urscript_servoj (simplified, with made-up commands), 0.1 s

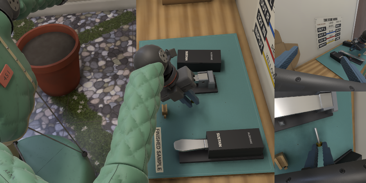R joints 99 46 -96 127 -117 82 -7, 707 -123 851, 53 0 -85, 85 0 53, 13. L joints 9 56 30 136 -88 55 -18, 578 399 1088, 76 -65 -7, -64 -71 -29, 110. Torso joints 446. Base. Camera 624 -790 1691, -7 65 -76, 100 -1 -10
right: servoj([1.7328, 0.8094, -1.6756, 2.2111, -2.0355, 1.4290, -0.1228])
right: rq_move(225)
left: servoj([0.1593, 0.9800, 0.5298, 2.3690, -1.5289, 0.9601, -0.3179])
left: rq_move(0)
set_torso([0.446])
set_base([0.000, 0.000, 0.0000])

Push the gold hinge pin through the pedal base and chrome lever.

right: servoj([1.7219, 0.7565, -1.6729, 2.1376, -2.0545, 1.4103, -0.1361])
right: rq_move(255)
left: servoj([0.1590, 0.9796, 0.5316, 2.3707, -1.5284, 0.9605, -0.3175])
set_base([0.000, 0.000, -0.0002])
